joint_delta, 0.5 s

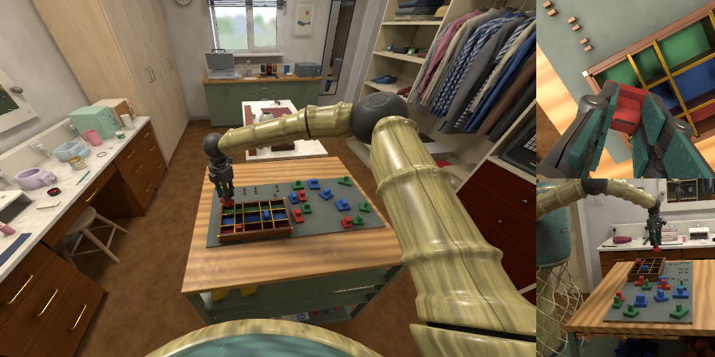R joints 108 2 67 88 109 70 -69, 690 237 166, 1 0 -100, -53 -85 0, 23. Torso joints 720. Base. Camera 135 7 719, 77 7 -63, 9 -100 0

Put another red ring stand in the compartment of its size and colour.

R489526524604450501236477 B500500500
